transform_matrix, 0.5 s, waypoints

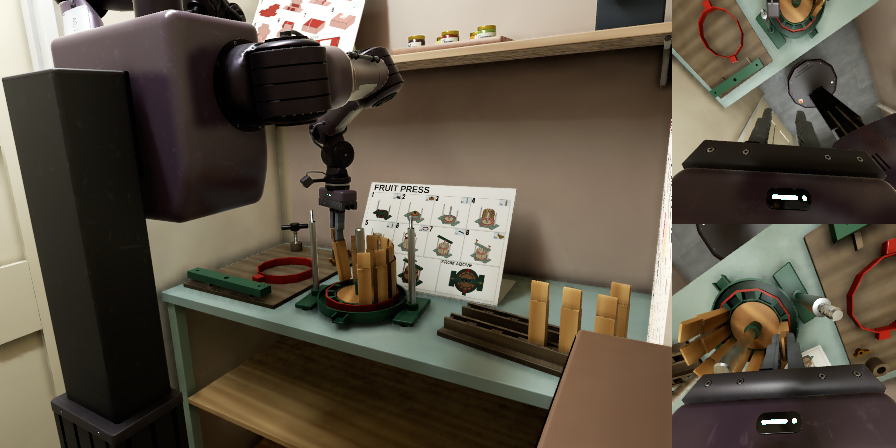R 543 28 180, -6 3 -100, 41 91 0, 8. L 332 138 479, 0 0 -100, -63 -78 0, 34. Base. Camera -444 -628 495, 81 54 -23, 54 -84 -5
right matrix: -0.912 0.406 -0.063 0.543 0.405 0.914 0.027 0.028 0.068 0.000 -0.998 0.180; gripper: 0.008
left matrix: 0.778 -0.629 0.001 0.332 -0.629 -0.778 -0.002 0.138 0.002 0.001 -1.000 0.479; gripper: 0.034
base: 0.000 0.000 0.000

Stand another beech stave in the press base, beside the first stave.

right matrix: -0.908 0.415 -0.063 0.542 0.414 0.910 0.027 0.027 0.069 -0.001 -0.998 0.174; gripper: 0.000
left matrix: 0.778 -0.628 0.001 0.332 -0.628 -0.778 0.000 0.138 0.001 -0.001 -1.000 0.479
